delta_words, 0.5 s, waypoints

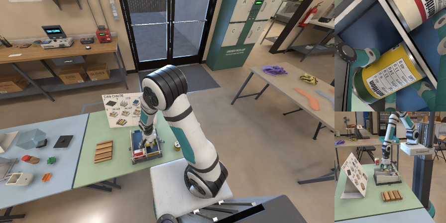R -125 816 369, 1 100 0, -26 0 96, 55, tips 0 -37 147, 89 -29 145, 20 28 146, -20 28 146, -94 -31 144. Base. Camera 879, 0 77 63, 100 0 0

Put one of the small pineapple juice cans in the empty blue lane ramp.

R right 0 open 6t500497500i504499498m503503500r498503500l497499498
